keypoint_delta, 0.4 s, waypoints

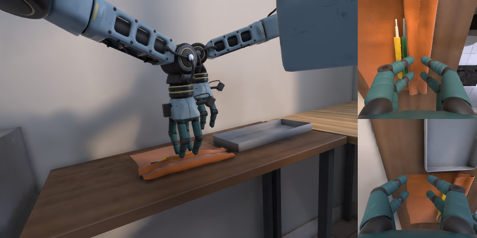R 66 145 668, 0 100 0, 37 0 -93, 37, tips 19 -27 131, 19 26 131, -19 27 131, -19 -27 131. L 0 171 496, -2 100 3, 37 3 -93, 12, tips 19 14 131, 19 -14 131, -19 -14 131, -19 14 131. Base. Camera 216, -2 18 98, 99 11 0

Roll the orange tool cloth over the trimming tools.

R500500500498500504502500496t500499500i500500500m500500500r500500500 L501513498501501496497500504t500499500i500500500m500500500r500500500 B500500500
